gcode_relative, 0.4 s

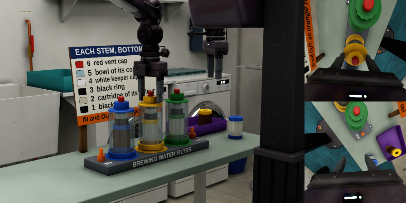R 337 -245 1046, 0 0 -100, 89 -46 0, 58. L 412 -9 982, 0 0 -100, -99 -11 0, 66. Base. Camera -693 1011 1218, 72 -67 -16, -68 -73 0

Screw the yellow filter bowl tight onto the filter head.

T2 G91 G1 X-0.1 Y0.1 Z0.4 A0.0 B0.1 C0.3 S25.8
